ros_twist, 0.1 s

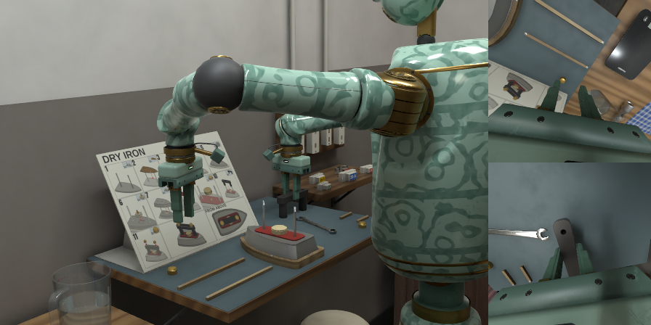R 499 -266 61, 0 1 -100, 98 -21 0, 26. L 496 282 152, 0 0 -100, -7 100 0, 36. Base. Camera -249 1285 525, 49 -84 -21, -87 -50 -3

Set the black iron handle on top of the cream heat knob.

right_twist: {linear: {x: -0.003, y: 0.001, z: 0.052}, angular: {x: 0.00, y: 0.00, z: 0.00}}
right_gripper: {position: 0.020}
left_twist: {linear: {x: 0.000, y: 0.000, z: 0.000}, angular: {x: 0.00, y: 0.00, z: 0.00}}
left_gripper: {position: 0.036}
cmd_vel: {linear: {x: 0.000, y: 0.000}, angular: {z: 0.00}}
